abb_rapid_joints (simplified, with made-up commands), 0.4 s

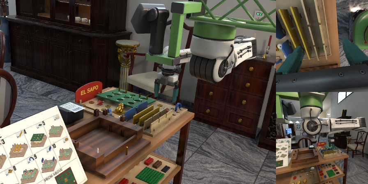R joints 101 93 -104 130 83 -77 -60, 626 -300 168, 0 0 -100, -100 0 0, 94. Torso joints 479. Base. Camera 0 1021 720, 48 -81 -35, -84 -54 8
MoveAbsJ [100.6,93.2,-104.4,130.3,82.8,-77.0,-59.9], v10, fine, tool0;
g_MoveTo 94.0;
Set_torso [478.6];
Set_base [0.0,0.0,0.0];

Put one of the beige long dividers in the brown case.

MoveAbsJ [99.5,87.9,-110.9,127.7,75.0,-75.0,-59.4], v150, fine, tool0;
g_MoveTo 54.0;
Set_base [-0.4,-0.5,0.0];
